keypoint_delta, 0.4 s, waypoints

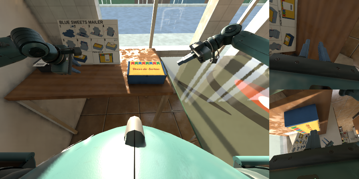R 245 269 429, -76 65 1, -1 1 -100, 0. L -295 277 389, 0 82 58, 0 58 -82, 26. Base. Head 0 49. Camera 414, 0 75 66, 100 0 0

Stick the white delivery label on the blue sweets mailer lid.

R500500500 L353527510499471549499455535 B500500500
